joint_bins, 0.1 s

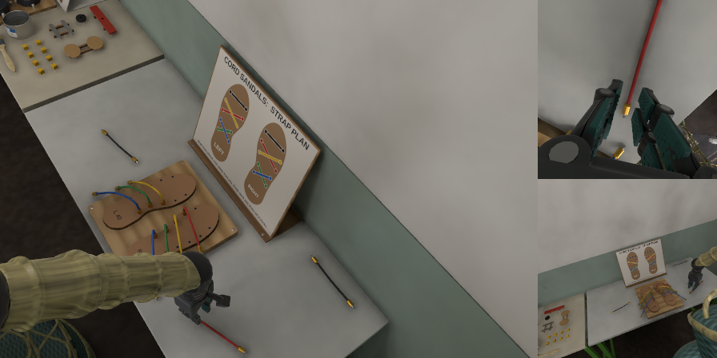R joints 157 18 -4 122 -26 -36 78, 604 -340 55, 0 1 -100, -92 -38 -1, 25. Torso joints 516. Base. Camera 457 -715 1206, 37 43 -82, 83 -55 8

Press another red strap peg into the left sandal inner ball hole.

128 128 128 128 127 128 129 56 128 128 128 128
